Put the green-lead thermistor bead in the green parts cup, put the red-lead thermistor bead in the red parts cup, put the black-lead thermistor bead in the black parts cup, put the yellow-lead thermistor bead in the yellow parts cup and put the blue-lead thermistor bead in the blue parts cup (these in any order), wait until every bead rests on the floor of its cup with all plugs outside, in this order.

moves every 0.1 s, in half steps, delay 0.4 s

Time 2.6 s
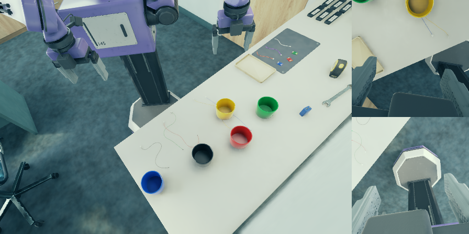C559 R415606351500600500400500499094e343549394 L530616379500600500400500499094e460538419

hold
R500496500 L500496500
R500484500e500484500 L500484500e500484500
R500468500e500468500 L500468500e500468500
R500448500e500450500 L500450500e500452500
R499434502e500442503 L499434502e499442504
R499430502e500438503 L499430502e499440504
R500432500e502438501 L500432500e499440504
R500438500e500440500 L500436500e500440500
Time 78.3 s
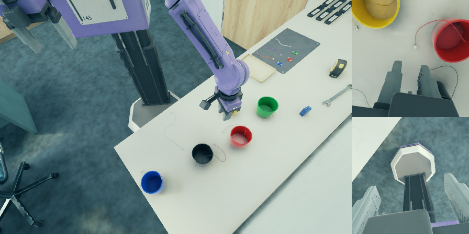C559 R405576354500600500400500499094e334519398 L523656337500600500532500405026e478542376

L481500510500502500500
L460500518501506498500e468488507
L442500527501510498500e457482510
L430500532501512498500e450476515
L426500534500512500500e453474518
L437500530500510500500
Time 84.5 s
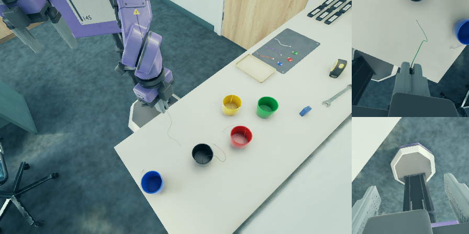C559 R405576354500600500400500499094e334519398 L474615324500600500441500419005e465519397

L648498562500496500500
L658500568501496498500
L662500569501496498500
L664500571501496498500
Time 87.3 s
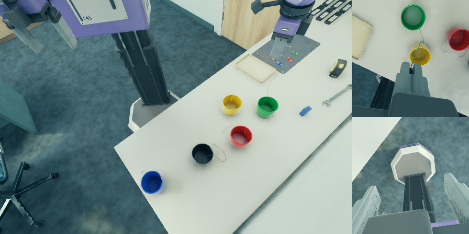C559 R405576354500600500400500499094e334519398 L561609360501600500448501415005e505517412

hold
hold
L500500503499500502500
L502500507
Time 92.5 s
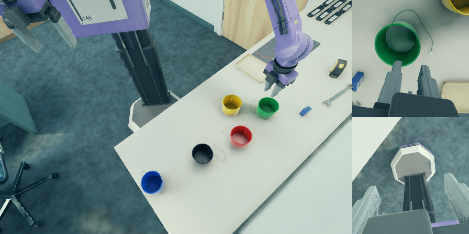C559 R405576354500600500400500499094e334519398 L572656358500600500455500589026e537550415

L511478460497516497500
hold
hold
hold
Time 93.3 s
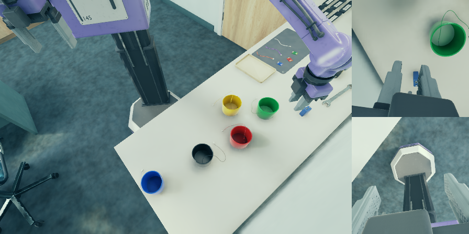C559 R405576354500600500400500499094e334519398 L580642335501600499485501599026e533561400

L464496535502460501500
L446494553502438501521
L426492573500418503500
L411490587500402503517
L402490598500392503500
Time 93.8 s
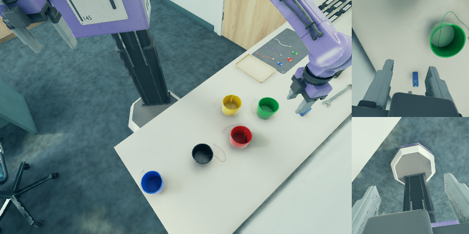C559 R405576354500600500400500499094e334519398 L580642335501600499482501598049e533560401

L401490602502388501507
L409492599502394501500
L420492589502404501500
L437494570502424501500
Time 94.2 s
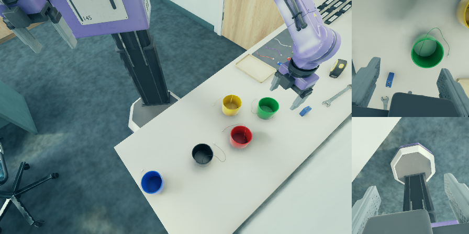C559 R406576354500600500400500499094e334519398 L571641344501600499449501586087e534548409

L454494550502444501500
L472498529502466501500
L487498515
L495500506
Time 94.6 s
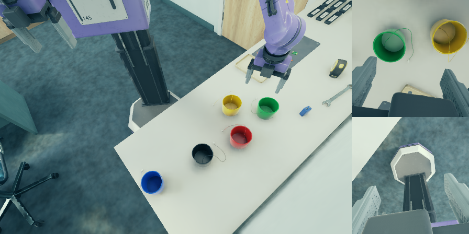C559 R405576354500600500400500499094e334519398 L556640358501600499412501547094e526532415

hold
L499500502
hold
hold
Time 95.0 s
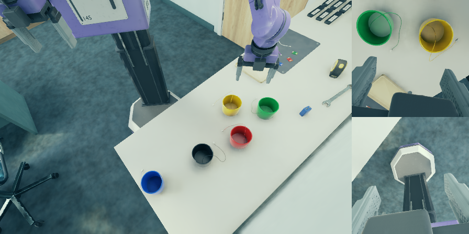C559 R405576354500600500400500499094e334519398 L551640364500600499403501524094e520526416

hold
hold
hold
hold
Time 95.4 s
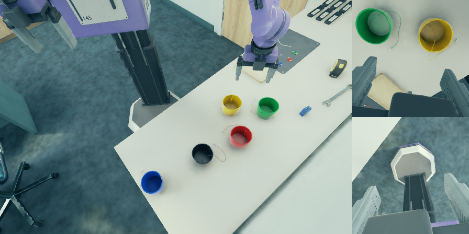C559 R405576354500600500400500499094e334519398 L550640364500600500403500523094e520526416

hold
hold
hold
hold
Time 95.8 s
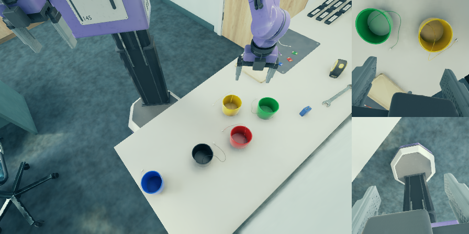C559 R405576354500600500400500499094e334519398 L550640364500600500403500523094e520526416

hold
hold
hold
hold
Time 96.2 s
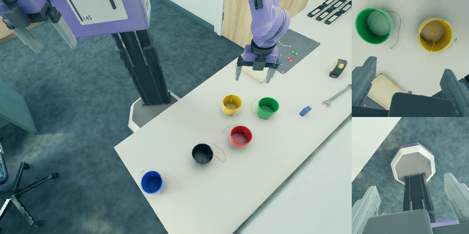C559 R405576354500600500400500499094e334519398 L550640364500600500403500523094e520526416

hold
hold
hold
hold
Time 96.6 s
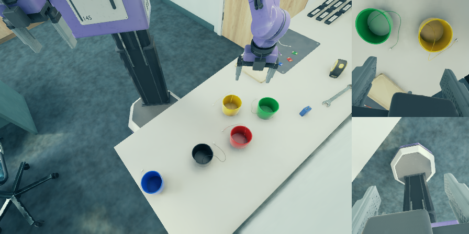C559 R405576354500600500400500499094e334519398 L550640364500600500403500523094e520526416

hold
hold
hold
hold
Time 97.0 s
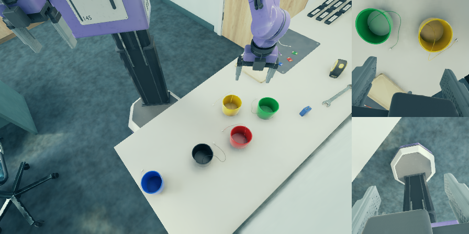C559 R405576354500600500400500499094e334519398 L550640364500600500403500523094e520526416

hold
hold
hold
hold
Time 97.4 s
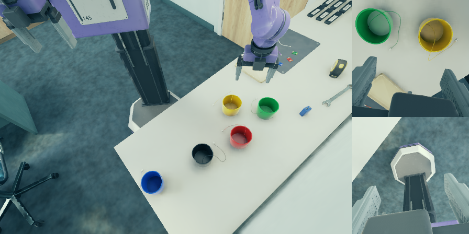C559 R405576354500600500400500499094e334519398 L550640364500600500403500523094e520526416

hold
hold
hold
hold
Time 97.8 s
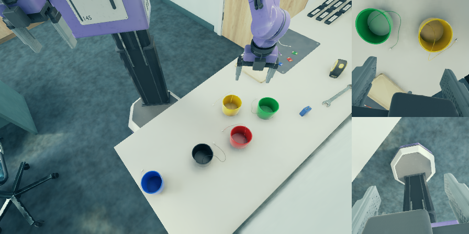C559 R405576354500600500400500499094e334519398 L550640364500600500403500523094e520526416

done
